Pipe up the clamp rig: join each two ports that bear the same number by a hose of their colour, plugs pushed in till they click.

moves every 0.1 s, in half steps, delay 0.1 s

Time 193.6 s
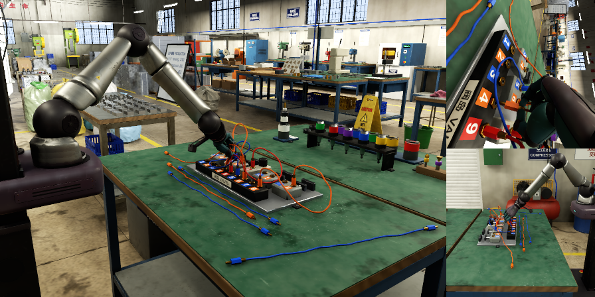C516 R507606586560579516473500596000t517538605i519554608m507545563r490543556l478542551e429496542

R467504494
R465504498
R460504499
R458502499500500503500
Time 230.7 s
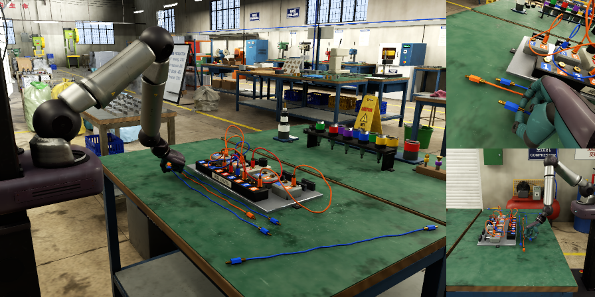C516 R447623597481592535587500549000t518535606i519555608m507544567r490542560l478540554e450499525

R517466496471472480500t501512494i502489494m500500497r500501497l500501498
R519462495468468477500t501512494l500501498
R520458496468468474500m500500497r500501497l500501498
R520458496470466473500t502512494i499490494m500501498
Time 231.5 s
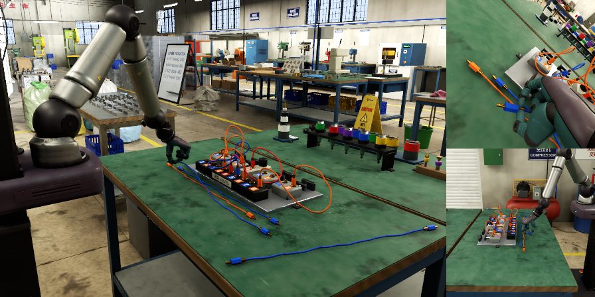C516 R454613595501600499566500575000t517537606i522554608m507545563r490543556l478542552e418483535

R519458498476466465500
R520458496478466464500
R520460496480468462500t504512494i499489494l500500499
R519460495480468462500
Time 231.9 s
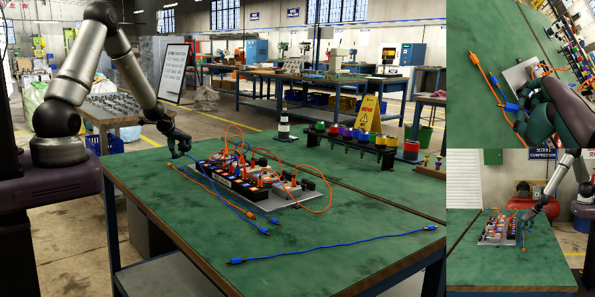C516 R458607594520597488552500586000t517537606i522554608m507545563r490543556l478542551e403482538

R519462495481468461500
R521464494484466461500t501512493i501488492
R523466494486466460500
R528470493487466459500
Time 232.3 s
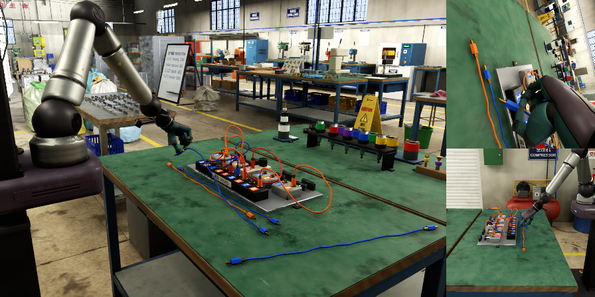C516 R462601594541590484536500593000t518537606i520554608m507545563r490543556l478542551e397481538

R531472493489468458500
R535476492491468458500
R539478491493468459500
R542482489494466458500
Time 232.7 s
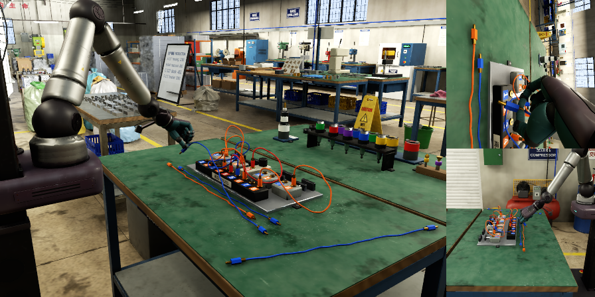C516 R468596593563577488519500598000t517537606i521554608m507545563r490543556l478542551e399480537

R544482490497466458500
R544484487499466457500
R545484489501466458500
R544484487501466458500
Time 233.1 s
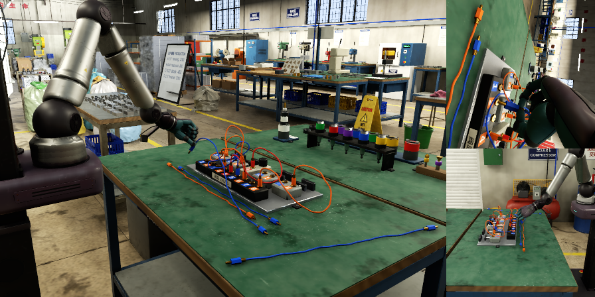C516 R475593592579561499501500600000t517537606i521554608m507545563r490543556l478542551e405481537

R545488489504466458500e551526515
R552494491507466458500
R562506493508468460500
R570528500507476471500t502513493i501487492
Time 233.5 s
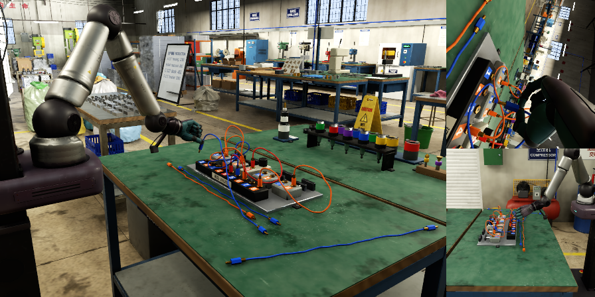C516 R483591591590542515483500599000t517537606i521554608m507545563r490543556l478542551e414486540

R572546506505484481500t502512494
R559546509
R543538506
R527526504
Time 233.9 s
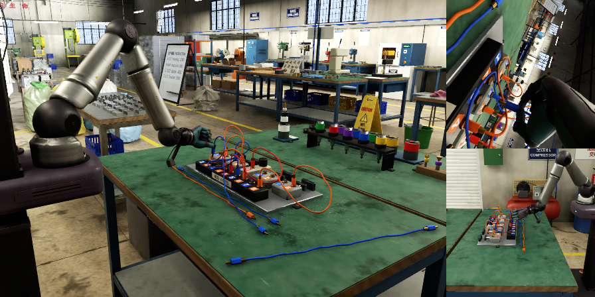C516 R494597593592531524474500597000t517537606i519554608m507545563r490543556l478542551e422496546

R520520502
hold
R507506499
hold
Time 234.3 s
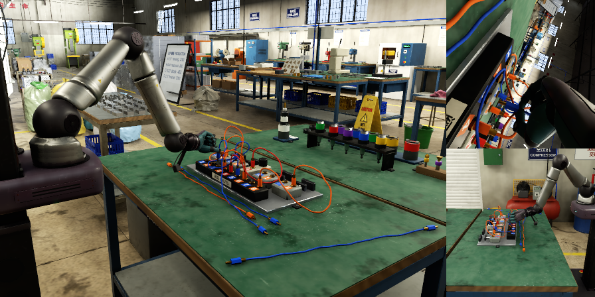C516 R497600594592531525474500597000t517537606i519554608m507545563r490543556l478542551e424499547

hold
hold
R502508496
R502516496
R502520496
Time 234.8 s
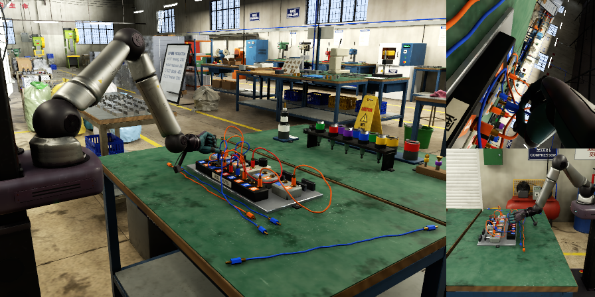C516 R497601593592531525474500597000t517537606i519554608m507545563r490543556l478542551e425500547

R502518496
R500514497
R500512497
R498508494498500501500
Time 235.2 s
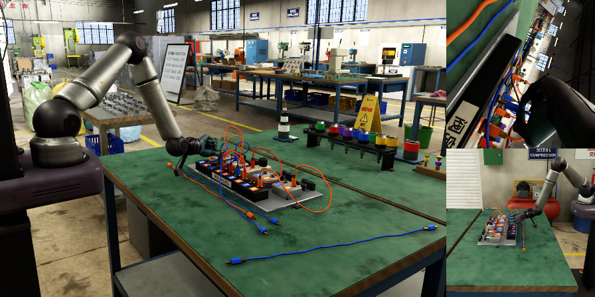C516 R497604593592531525474500597000t517537606i519554608m507545563r490543556l478542551e426503549

R496506493
R495504488498500504500
R494506487498500504500t503515491i503485490
R494506487498500504500t503517489i504483488
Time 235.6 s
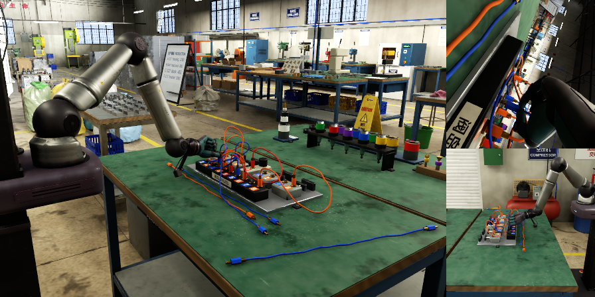C516 R497604593591532525474500597000t517537606i519554608m507545563r490543556l478542551e426503548

R494508487498500504500t503519487i504481486
R494508489498500504500t504522486i505479484
Rt504524484i505477482
Rt505524482i506477481
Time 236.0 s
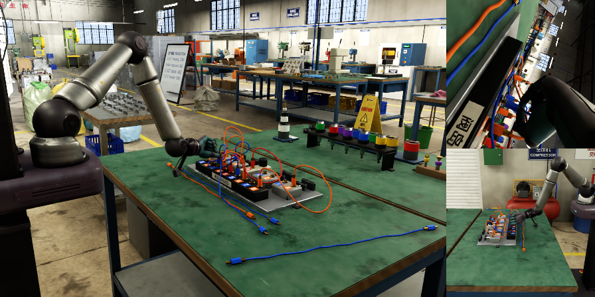C516 R497605592591533524474500597000t517538606i519554608m507545563r490543556l478542551e427502548

Rt505524482i506476481
hold
hold
R495512491t505526480i507475479
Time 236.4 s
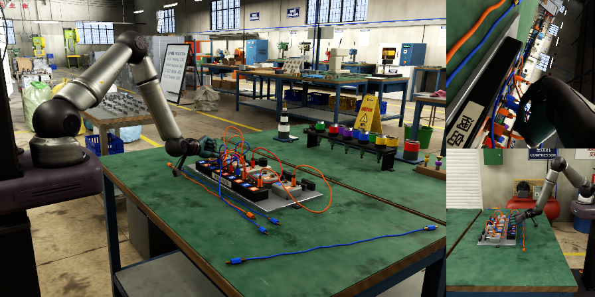C516 R497605592591534524474500597000t517538606i519554608m507545563r490543556l478542551e427502548

R494516489
R493522488
R494522487i507474478
R494524487
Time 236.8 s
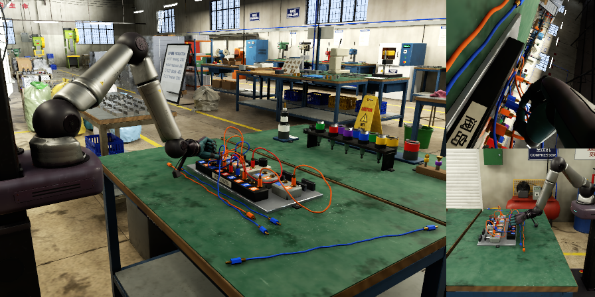C516 R496606591591533525474499597000t517538606i519554608m507545563r490543556l478542551e427503548

R495528488
R493530488
R493532488
R495526488
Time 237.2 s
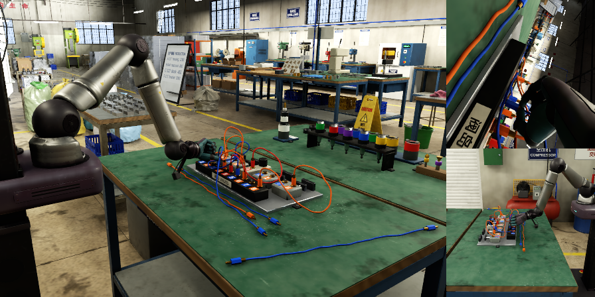C516 R496607591591533525474499597000t517539606i519555609m507545563r490543556l478542551e428504549

R497528487
R498528488
R498528491
hold
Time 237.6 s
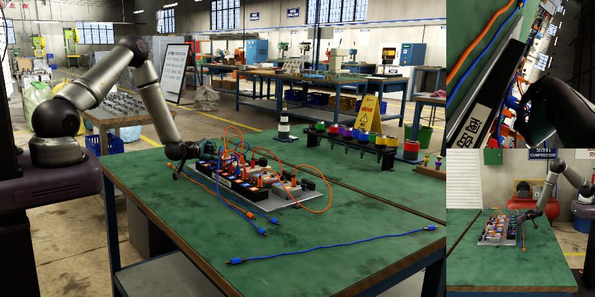C516 R496607591591533525474498597000t517539606i519555609m507545563r490543556l478542551e428505549

hold
hold
R496522493t504523483i506476481l500500501
R496514495t502511493i503487490m500499504r500500503l501500503
R495506497t501497500i500503498m499499508r500499504l501498506
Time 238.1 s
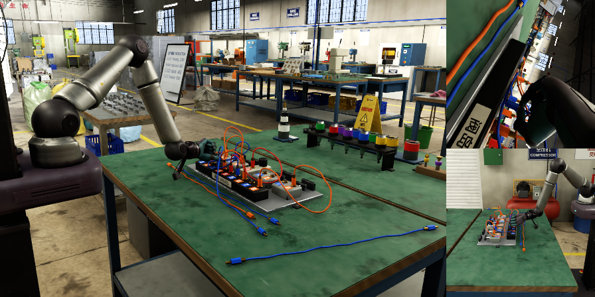C516 R496607591591533525474499597000t517539606i519555609m507545563r490543556l478542551e428504549

R496500498t501491500i499509499m499500507r500498508l501498507
Rt501489501i499509500m500499506
Rt501490501i499509500m500499504l501499503
R497496500t500497500i500503500m500499503r500500502l500500501
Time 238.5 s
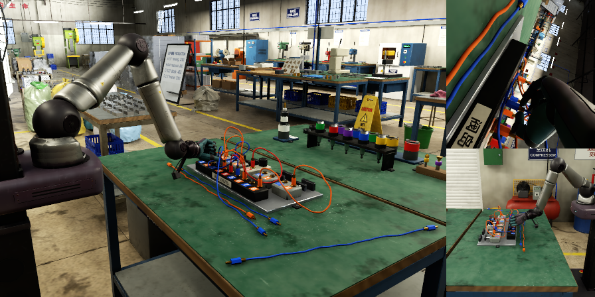C516 R496607591591535524474500597009t518530606i518564608m506544572r490541564l479539558e427504549

Rt500501500l500500501
Ri500498501
hold
R497496497i500499500
